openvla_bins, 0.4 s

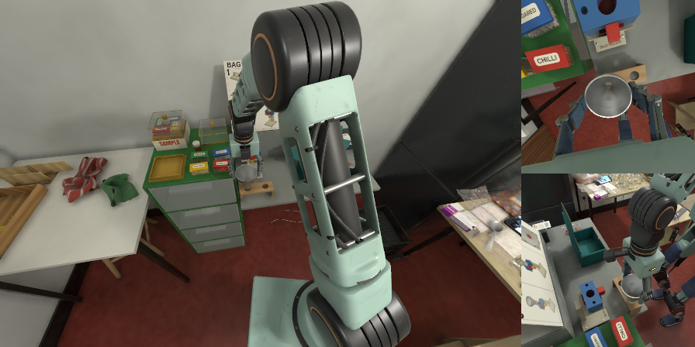R -57 0 749, -1 65 76, 99 -12 12, 89. Camera 731, 0 -65 -76

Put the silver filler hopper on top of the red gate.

131 63 103 128 128 128 150
